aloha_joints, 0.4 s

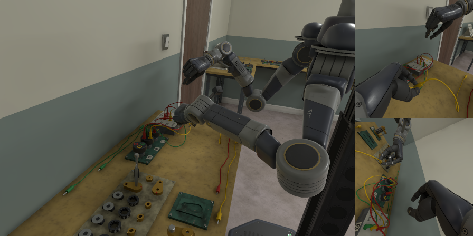R joints 14 37 -16 100 52 -83 -63, 556 -68 1061, 56 19 -81, 14 94 32, 8, tips 15 30 124, 15 63 126, 6 43 74, -10 40 66, -21 39 59. L joints 71 59 -94 101 97 -42 -2, 469 112 956, -11 -61 -78, -89 41 -20, 0, tips 15 -35 124, 16 -56 125, 6 -45 62, -11 -43 56, -22 -42 51. Torso joints 601. Base. Camera 268 914 1333, 28 -87 -40, -94 -33 6
[1.238, 1.035, -1.646, 1.755, 1.688, -0.735, -0.039, 0.01, 0.015, -0.035, 0.124, 0.016, -0.056, 0.125, 0.006, -0.045, 0.062, -0.011, -0.043, 0.056, -0.022, -0.042, 0.051, 0.238, 0.654, -0.279, 1.750, 0.916, -1.446, -1.105, 0.08, 0.015, 0.030, 0.124, 0.015, 0.063, 0.126, 0.006, 0.043, 0.074, -0.010, 0.040, 0.066, -0.021, 0.039, 0.059, 0.601, 0.000, 0.000, 0.000]

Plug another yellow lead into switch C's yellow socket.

[0.976, 0.898, -1.434, 1.468, 2.001, -0.870, -0.399, 0.00, 0.016, -0.047, 0.121, 0.018, -0.046, 0.121, 0.006, -0.044, 0.063, -0.011, -0.043, 0.055, -0.022, -0.042, 0.051, 0.179, 0.630, -0.311, 1.747, 0.857, -1.378, -1.072, 0.08, 0.015, 0.031, 0.125, 0.015, 0.062, 0.125, 0.007, 0.044, 0.074, -0.010, 0.040, 0.066, -0.021, 0.039, 0.059, 0.602, 0.000, 0.000, 0.000]
